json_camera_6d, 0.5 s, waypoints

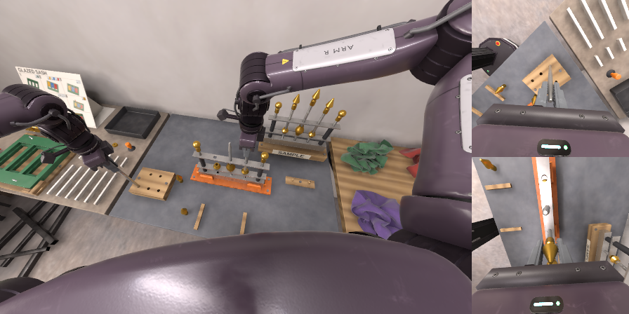R 42 -25 566, -1 54 84, 20 -82 53, 27. L -453 38 585, 0 56 83, -56 -69 46, 11. Base. Camera 1579, 0 -55 -83
{"right": {"position": [0.042, -0.025, 0.566], "rotation": [-0.979, -0.174, 0.103, 0.203, -0.824, 0.529], "gripper": 0.027}, "left": {"position": [-0.453, 0.038, 0.585], "rotation": [-0.830, 0.463, -0.311, -0.557, -0.691, 0.460], "gripper": 0.011}, "base": [0.000, 0.000, 0.000]}

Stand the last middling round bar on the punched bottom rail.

{"right": {"position": [0.043, -0.024, 0.565], "rotation": [-0.979, -0.174, 0.104, 0.203, -0.820, 0.536], "gripper": 0.043}, "left": {"position": [-0.452, 0.037, 0.583], "rotation": [-0.830, 0.464, -0.308, -0.557, -0.693, 0.457], "gripper": 0.000}, "base": [0.000, 0.000, 0.000]}
